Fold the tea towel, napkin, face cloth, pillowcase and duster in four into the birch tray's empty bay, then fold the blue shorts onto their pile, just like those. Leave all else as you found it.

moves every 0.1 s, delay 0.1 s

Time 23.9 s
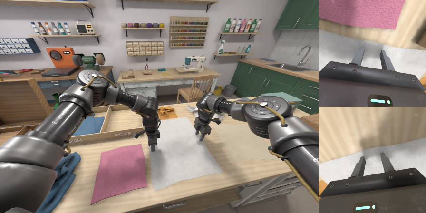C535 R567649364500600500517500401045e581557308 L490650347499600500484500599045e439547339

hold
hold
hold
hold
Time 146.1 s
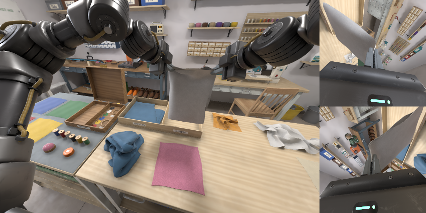C535 R557539360483553583485582445003e621516275 L516539370556553564513418556003e418516326

R497518512496500501500 L496519514496500502500
R497519513496499501500 L497520515496501502500
R497519513496499501500 L497519514496501502500
R497518511496499501500 L497519512496500502500
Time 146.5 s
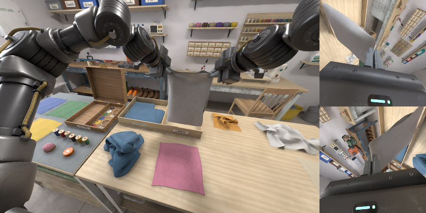C535 R556545363482557580484579441003e619518278 L515544374555556562514421559003e418519328

R498518506497500500500 L498519508497500502500
R499519502497500500500 L499520503
R500520500 L499520501498500501500
R500520500498499501500 L499520500498500501500
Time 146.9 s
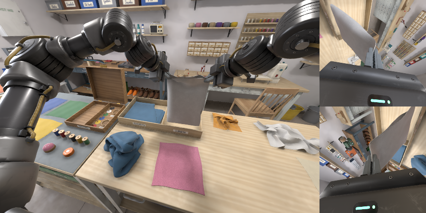C535 R555551366482560578484576437003e618522281 L514552377554560559516424563003e418523330

R501520500498499501500 L500521501498500501500
R501521500 L500521501498500501500
R500520500498500500500 L499521501498500501500
R500520500498500500500 L499521500498500501500
